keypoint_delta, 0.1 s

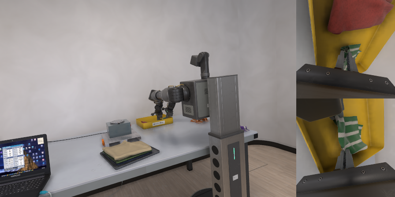R 166 488 1985, -31 83 46, -30 -54 78, 4. L 65 488 1948, -8 83 55, -30 -54 79, 10. Base. Camera 545, -1 12 99, 99 11 0

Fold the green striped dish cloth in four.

R501517496509507485511515480 L500516496508515478507506483 B500500500
